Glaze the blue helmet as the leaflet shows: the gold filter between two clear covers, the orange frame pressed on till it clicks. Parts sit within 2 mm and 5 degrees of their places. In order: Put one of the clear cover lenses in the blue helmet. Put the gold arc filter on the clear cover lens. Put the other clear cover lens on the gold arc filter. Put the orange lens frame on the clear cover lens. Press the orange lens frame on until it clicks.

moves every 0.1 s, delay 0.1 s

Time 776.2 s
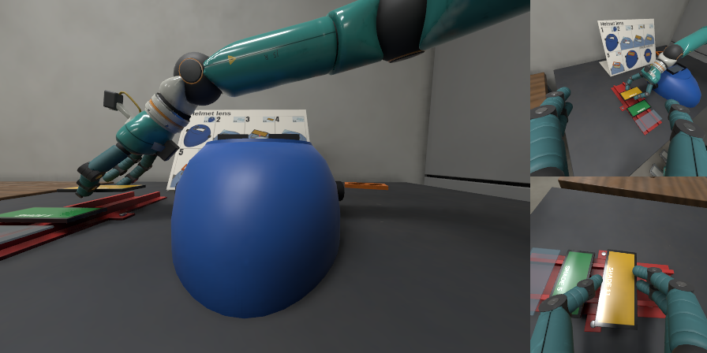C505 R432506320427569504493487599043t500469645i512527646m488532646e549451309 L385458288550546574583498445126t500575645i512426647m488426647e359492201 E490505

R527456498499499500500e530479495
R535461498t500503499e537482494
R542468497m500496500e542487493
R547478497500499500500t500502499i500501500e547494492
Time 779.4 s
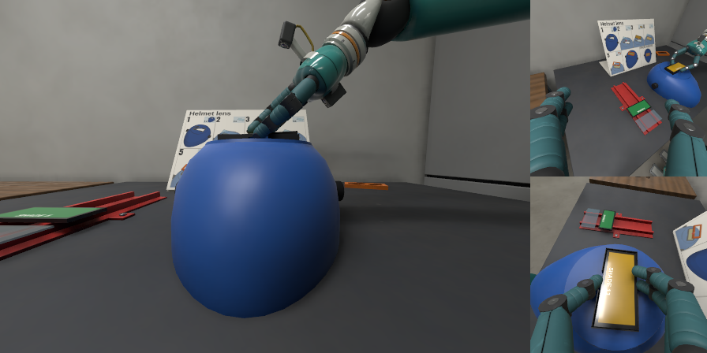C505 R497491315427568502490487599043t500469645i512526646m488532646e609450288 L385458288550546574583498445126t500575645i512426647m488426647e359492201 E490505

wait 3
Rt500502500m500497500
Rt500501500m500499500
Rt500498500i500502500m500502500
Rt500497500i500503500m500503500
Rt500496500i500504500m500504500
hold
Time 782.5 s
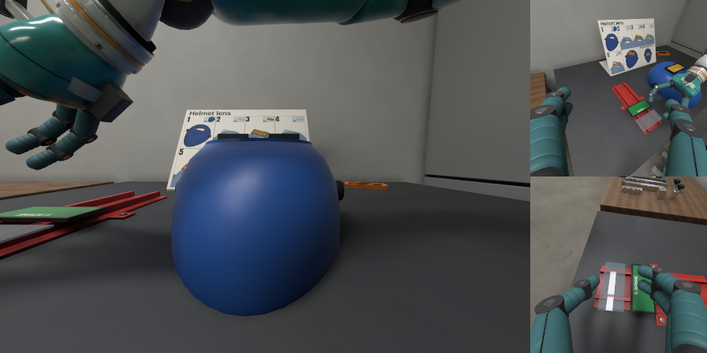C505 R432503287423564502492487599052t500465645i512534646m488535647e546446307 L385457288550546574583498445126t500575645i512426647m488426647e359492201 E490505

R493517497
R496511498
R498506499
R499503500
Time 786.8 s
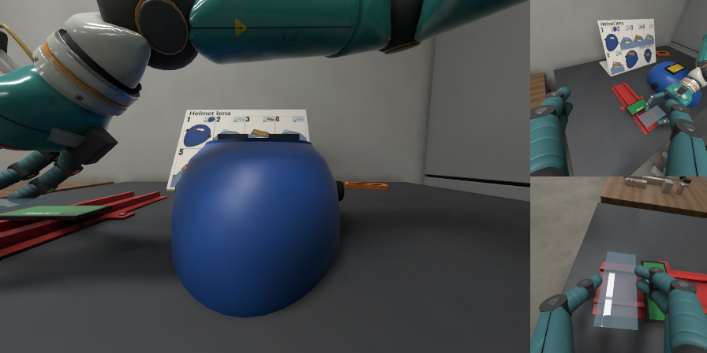C505 R431507287422563502491487599046t500468646i512530646m488532647e545450308 L385457288550546574583498445126t500575645i512426647m488426647e359492201 E490505

R525458511e534464488
R531464514t500501500m500498500e539475489
R536470517e545486491
R540477519e548496492
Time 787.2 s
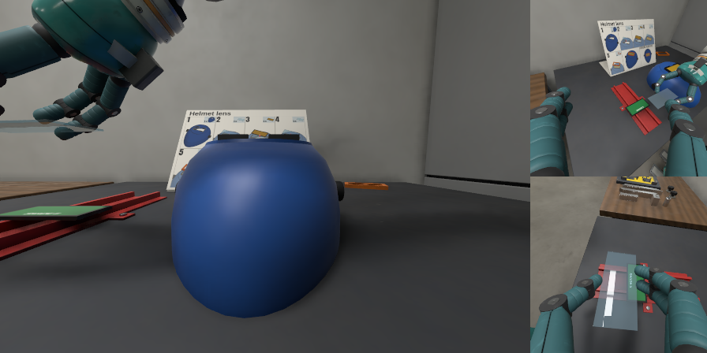C505 R444488293422563502491486599046t500468646i512530646m488532647e564434302 L385458288550545574583498445126t500575645i512426647m488426647e359492201 E490505

R543485520
R545492521
R546496521
R546500522
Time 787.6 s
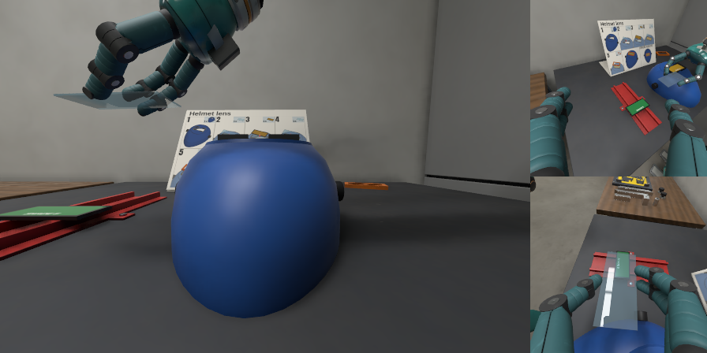C505 R461482300422563502491486599046t500468646i512530646m488532647e580437300 L385458288550545574583498445126t500575645i512426647m488426647e359492201 E490505

R545503521e542517485
R544504521e538515483
R538504518e531513484
R531503515
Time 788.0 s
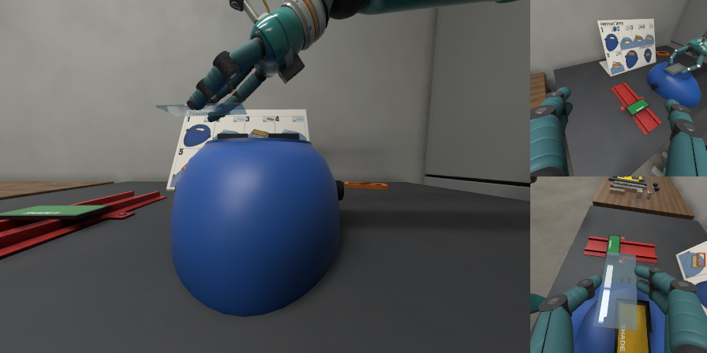C505 R483483310422563502491486599046t500468646i512530646m488532647e603446291 L385457288550545574583498445126t500575645i512426647m488426647e359492201 E490505

R522503511
R514501507
R508501504
R503500502
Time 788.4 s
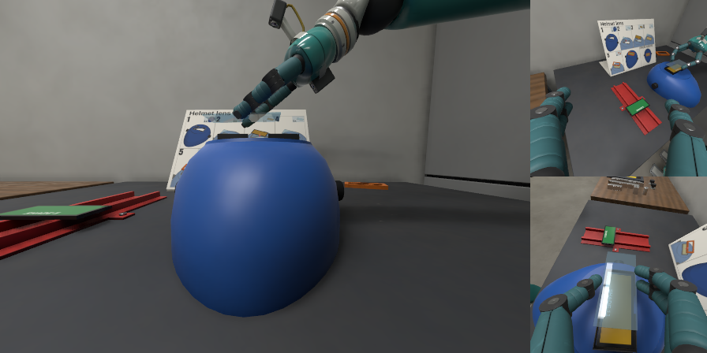C505 R492484314422563502491486599046t500468646i512530646m488532647e607448288 L385457288550545574583498445126t500575645i512426647m488426647e359492201 E490505

R501500501
hold
hold
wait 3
R503503500
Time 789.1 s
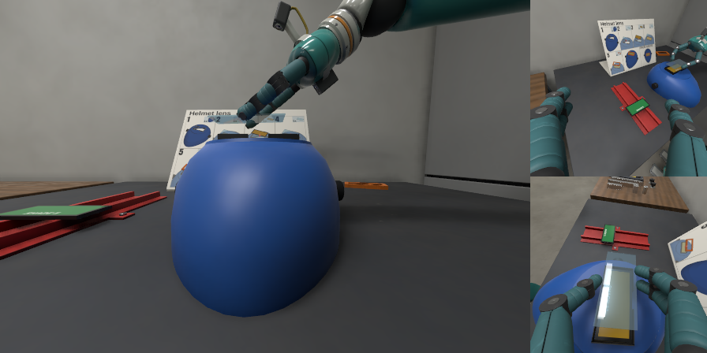C505 R493484315423563502491486599046t500468646i512530646m488532647e608448288 L385457288550546574583498445126t500575645i512426647m488426647e359492201 E490505

R507506500500499501500
R509508500
R508509500
R505509500500499500500
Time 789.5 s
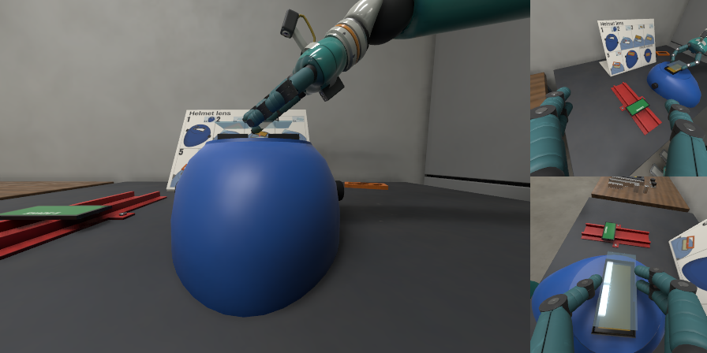C505 R496487315422562501490486599046t500468646i512530646m488532647e611450286 L385457288550546574583498445126t500575645i512426647m488426647e359492201 E490505

R503509500
R502507500
R501506500
hold
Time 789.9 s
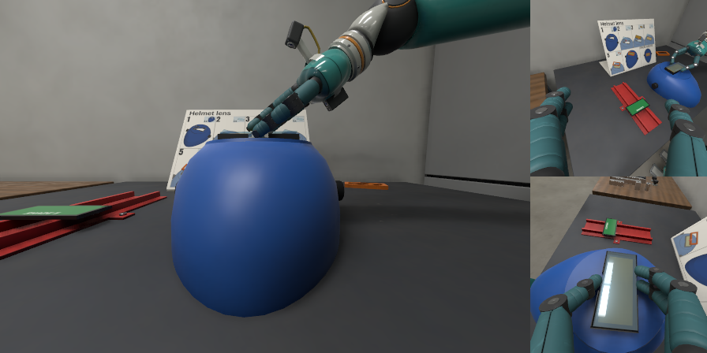C505 R497490315422562501490486598046t500468646i512530646m488532647e611452286 L385457288550546574583498445126t500575645i512426647m488426647e359492201 E490505

hold
R500500500
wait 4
Rt500501500m500499500
Rt500501500m500499500
Rt500498500i500502500m500502500
Rt500497500i500503500m500503500
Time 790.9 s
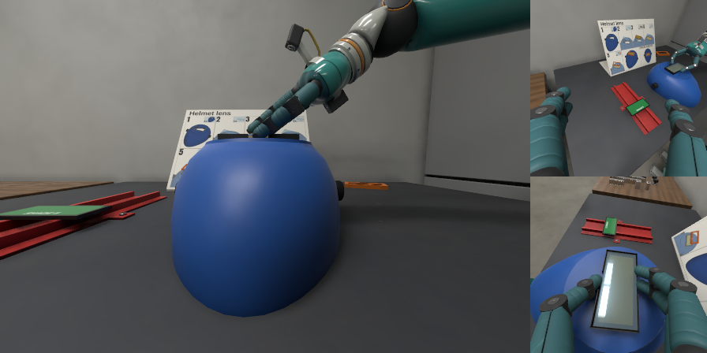C505 R497491315422563501490486598046t500468646i512530646m488532647e611452286 L385457288550546574583498445126t500575645i512426647m488426647e359492201 E490505

Rt500496500i500504500m500504500
Rm500502500
Rt500497500
hold
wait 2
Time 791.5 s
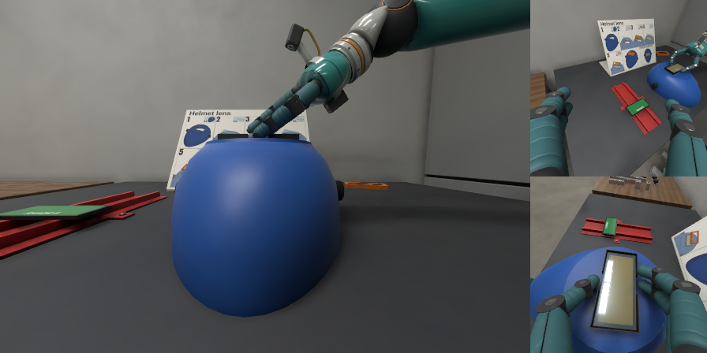C505 R497491315422562501490486599053t500464646i512534646m488535647e612452286 L385457288550546574583498445126t500575645i512426647m488426647e359492201 E490505

R500492500500501500500t500494500i500505500m500504500
R502483502500502500500t500484499i500513500m500512500
R511480509499508500500t500479499i500521500m500520500
R519483517498514500500t500477500i500526500m500525500
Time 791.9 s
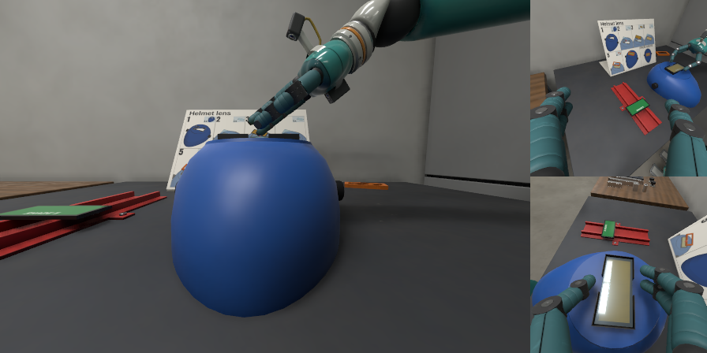C505 R499485317422563505495487599076t500451645i512544647m488545647e613450284 L385457288550546574583498445126t500575645i512426647m488426647e359492201 E490505

R523489520498517500500t500477500i500524500m500523500
R525496522499518500500t500485500i500519499m500518499e512493482
R525499522499518500500t500491500
R524500522498519500500t500496500i500505500
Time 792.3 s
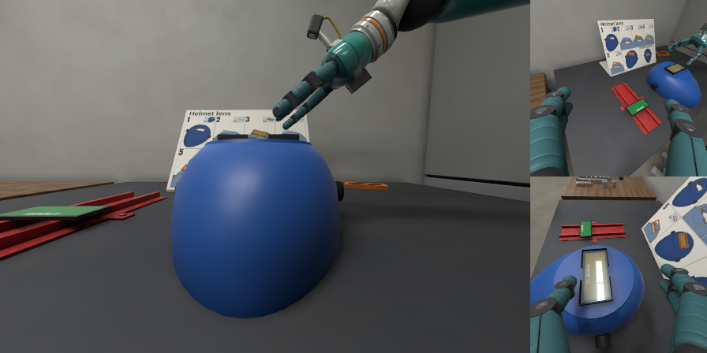C505 R510482326426563524522489597123t500430646i512569647m488569647e618448276 L385458288550545574583498445126t500575645i512426647m488426647e359492201 E490505

R524502522498518499500t500498500m500502500
R524500522499518499500
R525500522499519500500
R524500522498519500500
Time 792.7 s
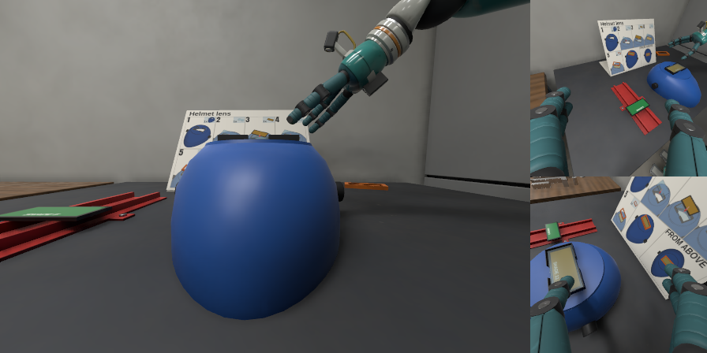C505 R521483336435564541548491587126t500428646i512571647m488571647e621448272 L385458288550546574583498445126t500575645i512426647m488426647e359492201 E490505

R524500522498519500500
R523500522499518500500
R524500523499518500500
R524500523498519499500
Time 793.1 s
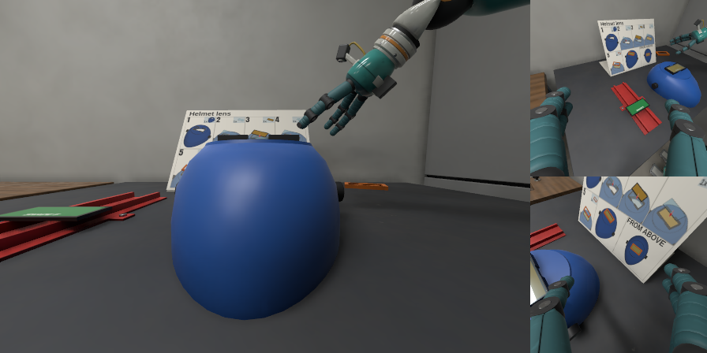C505 R532483347449565556570494571126t500427646i512571647m488571647e622448270 L385458288550546574583498445126t500575645i512426647m488426647e359492201 E490505

R524500522498519499500
R523500522498519500500
R523501522498518500500
R524501523499518499500e494496506
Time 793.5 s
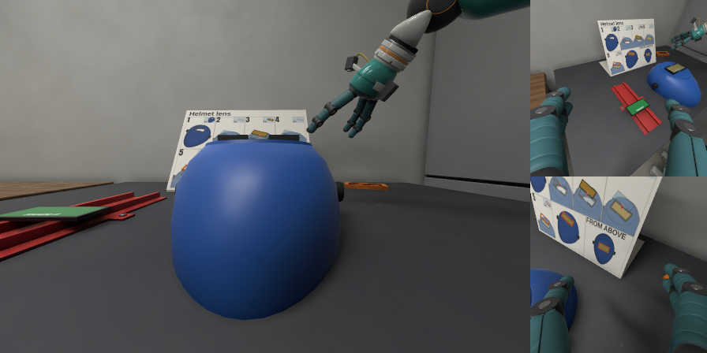C505 R541483355465567565586495552126t500427646i512571647m488571647e621448272 L385458288550546574583498445126t500575645i512426647m488426647e359492201 E490505

R524502523499519499500
R523502523499519500500
R524505524498518500500
R525507524498518499500
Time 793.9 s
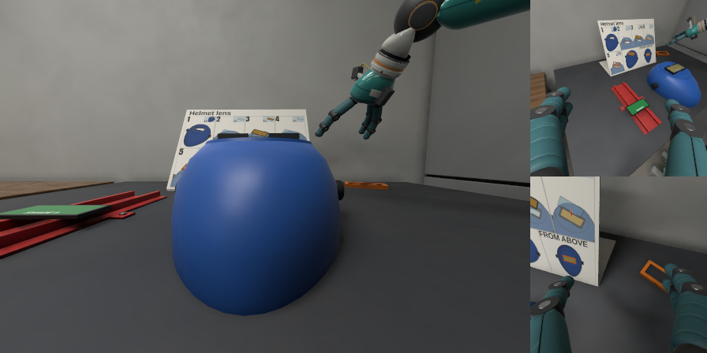C505 R552483366484569571596496526126t500427646i512571647m488571647e618446275 L385457288550546574583498445126t500575645i512426647m488426647e359491201 E490505

R525509524499519499500
R525511525499519500500
R526515526498518500500
R527519526498518499500
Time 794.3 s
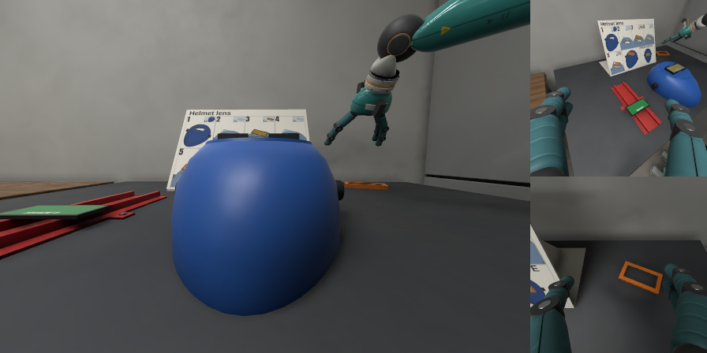C505 R566489378507572570600496495126t500427646i512571647m488571647e613448283 L385457288550546574583498445126t500575645i512426647m488426647e359492201 E490505

R527526527499518499500
R526530526499516499500
R521529520499512500500e488508514
R515525515500508500500e490506511
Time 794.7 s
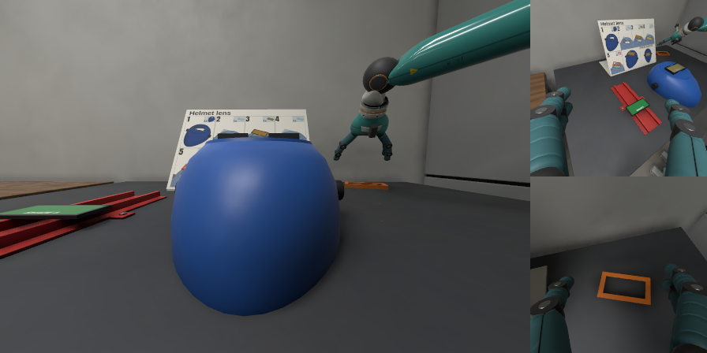C505 R577502389523573564596495472126t500427646i512571647m488571647e607452290 L385457288550546574583498445126t500575645i512426647m488426647e359492201 E490505

R509517510500505500500
R506513505500503499500
R503505503
R501502501500500500500
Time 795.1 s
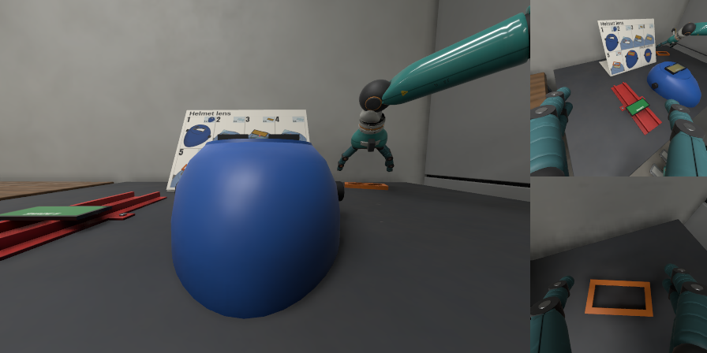C505 R581507392527573563594494466126t500427646i512571647m488571647e605454293 L385458288550546574583498445126t500575645i512426647m488426647e359492201 E490505

hold
hold
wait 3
R499506497500501500500
R497512493
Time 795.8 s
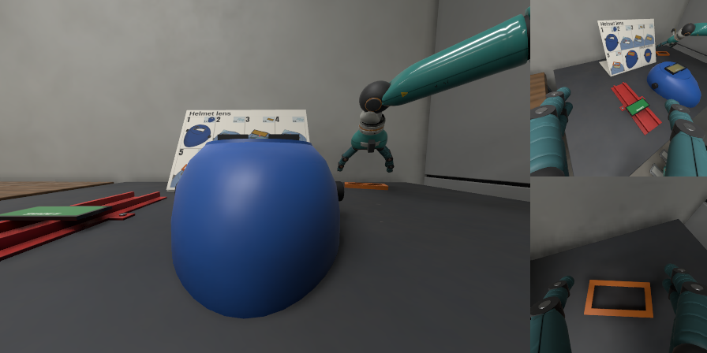C505 R581508392527573563594494466126t500427646i512571647m488571647e605454293 L385458288550546574583498445126t500575645i512426647m488426647e359492201 E490505

R497516491500501500500
R498516491
R499515494
R499514497
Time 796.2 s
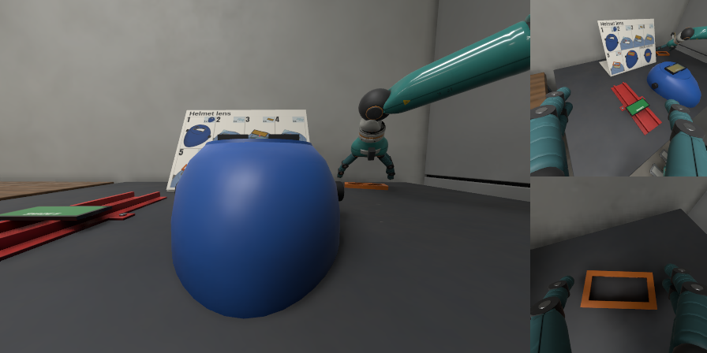C505 R579514388528573562594494465126t500427646i512571647m488571647e606456292 L385458288550546574583498445126t500575645i512426647m488426647e359492201 E490505

R500511500
R500508500
R500505500
R500503500
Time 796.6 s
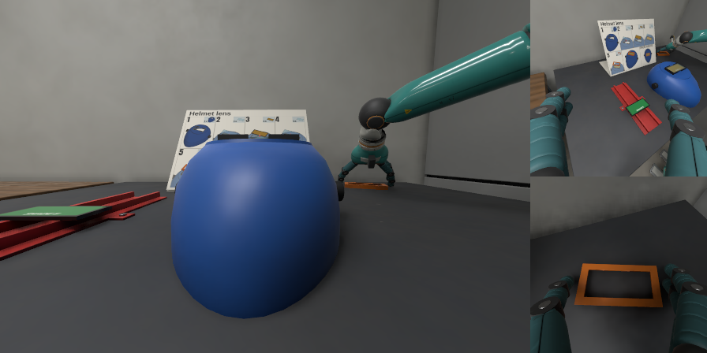C505 R579519387528573562594494465126t500427646i512571647m488571647e606458293 L385458288550546574583498445126t500575645i512426647m488426647e359492201 E490505

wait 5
Rt500505500i500496500m500495500
hold
Rt500505500i500496500
Rt500503500i500496500m500496500
Rt500503500
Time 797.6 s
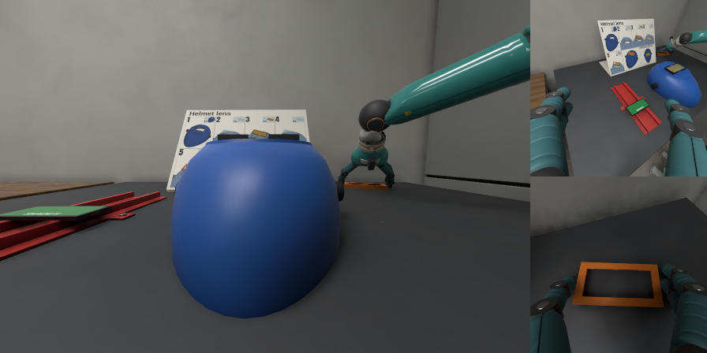C505 R579519388528573562594494465115t500433645i512564647m488565647e606458293 L385458288550546574583498445126t500575645i512426647m488426647e359492201 E490505

Rt500500501i500500501m500499500
Rt500504502i500499501m500497501
Rt500505502i500497501m500495502
Rt500507501i500495500m500494501
Rm500494501
Rm500493501
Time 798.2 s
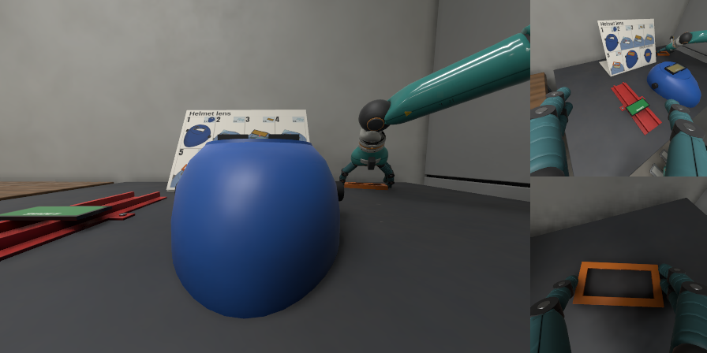C505 R579519388528573562594494465111t500435646i512561648m488566646e606458293 L385458288550546574583498445126t500575645i512426647m488426647e359492201 E490505

Ri500499500m500491502
Rt500505501i500499500
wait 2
R497492498
R494482495500499500500
R491470492500498500500
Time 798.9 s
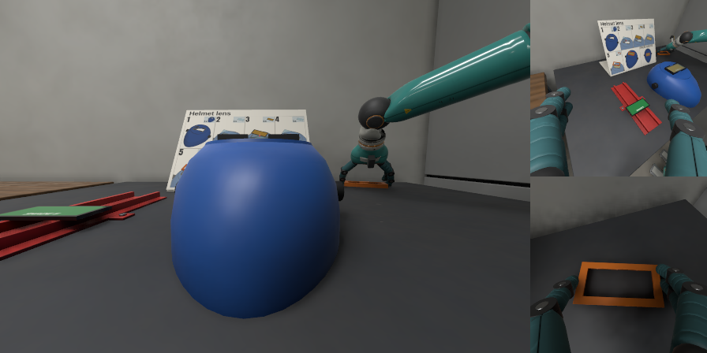C505 R578516387527573563594494466111t500435646i512560648m488566647e606456292 L385458288550546574583498445126t500575645i512426647m488426647e359492201 E490505

R488461490500497500500
R484457486500497500500
R480457483500496500500e500481493
R476460480500496500500
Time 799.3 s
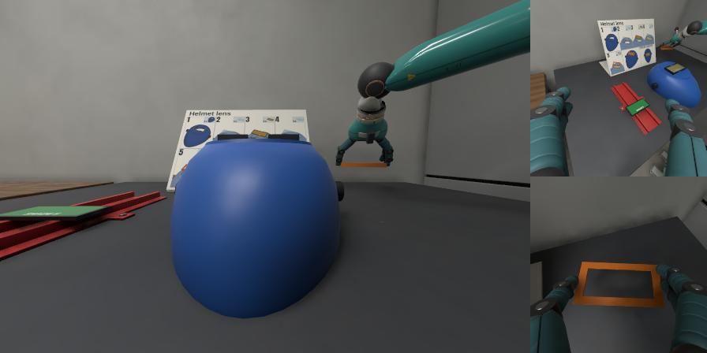C505 R571497381524573564595494471111t500435646i512560648m488566647e608449289 L385457288550546574583498445126t500575645i512426647m488426647e359492201 E490505

R472465477499495500500
R468471474499495500500
R465478471500495500500
R462484469500495500500
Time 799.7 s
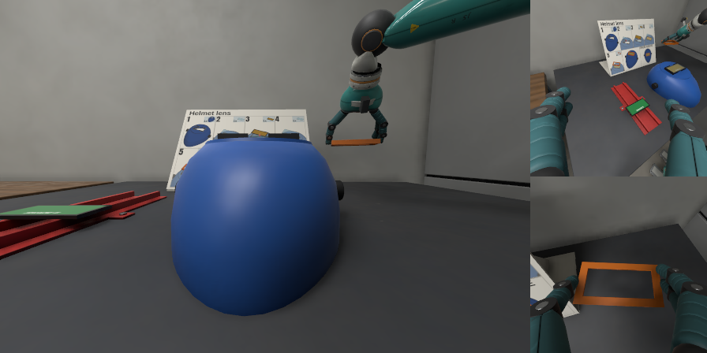C505 R559485371520573565597494477111t500435646i512560648m488566647e607445288 L385457288550546574583498445126t500575645i512426647m488426647e359492201 E490505

R461490469500495500500
R460496468500495500500t500506500i500499500m500490501e487490506
R461500468499495500500e484489507
R461502468499495500500
